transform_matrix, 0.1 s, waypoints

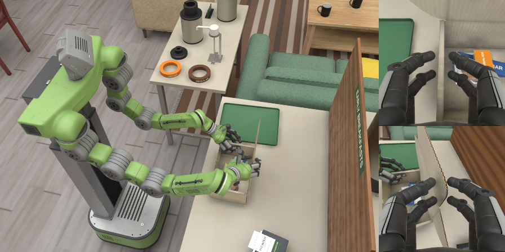R 751 -78 321, 37 75 -55, 93 -30 22, 17, tips 18 -16 146, 18 17 146, -18 17 146, -18 -16 146. L 658 158 90, 76 0 -65, 0 -100 0, 20, tips 19 18 147, 18 -19 147, -18 -18 147, -18 19 146. Base. Camera 771 -825 1477, -21 59 -78, 97 25 -7
right matrix: -0.001 0.929 0.369 0.751 0.592 -0.297 0.750 -0.078 0.806 0.219 -0.549 0.321; gripper: 0.017; thumb: 0.018 -0.016 0.146; index: 0.018 0.017 0.146; middle: -0.018 0.017 0.146; ring: -0.018 -0.016 0.146
left matrix: 0.647 0.000 0.763 0.658 0.000 -1.000 0.000 0.158 0.763 0.000 -0.647 0.090; gripper: 0.020; thumb: 0.019 0.018 0.147; index: 0.018 -0.019 0.147; middle: -0.018 -0.018 0.147; ring: -0.018 0.019 0.146
base: 0.000 0.000 0.000

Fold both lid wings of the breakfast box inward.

right matrix: -0.002 0.929 0.370 0.751 0.590 -0.297 0.750 -0.071 0.807 0.220 -0.548 0.316; gripper: 0.007; thumb: 0.018 -0.012 0.146; index: 0.018 0.010 0.146; middle: -0.018 0.010 0.146; ring: -0.018 -0.010 0.146
left matrix: 0.652 0.001 0.758 0.661 0.001 -1.000 0.001 0.158 0.758 0.000 -0.652 0.082; gripper: 0.011; thumb: 0.019 0.013 0.147; index: 0.018 -0.014 0.147; middle: -0.018 -0.012 0.147; ring: -0.018 0.014 0.146
